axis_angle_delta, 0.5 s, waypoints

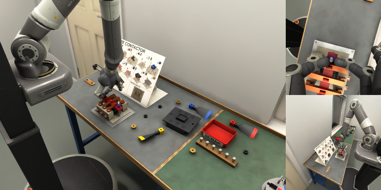R 346 1 88, -11 30 -95, 96 27 -3, 9, tips 0 -21 159, 30 102 172, 0 12 160, -30 102 173. Base. Camera -154 -890 831, 52 60 -60, 75 -66 -1

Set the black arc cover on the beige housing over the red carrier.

position: 0.0 0.0 1.6; gripper: 2.5; thumb: 0.0 -0.4 -0.1; index: 0.0 1.7 -1.1; middle: 0.0 1.1 0.0; ring: 0.0 1.9 -1.3
